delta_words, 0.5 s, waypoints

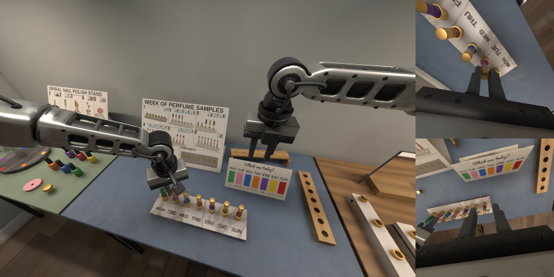R 145 288 270, 0 100 0, 97 0 -23, 32. L -118 441 247, 0 100 0, -93 0 -37, 15. Base. Camera 547, 0 64 76, 100 0 0

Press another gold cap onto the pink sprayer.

R up 1 L up 4 tipaway 0 close 15 B500500500
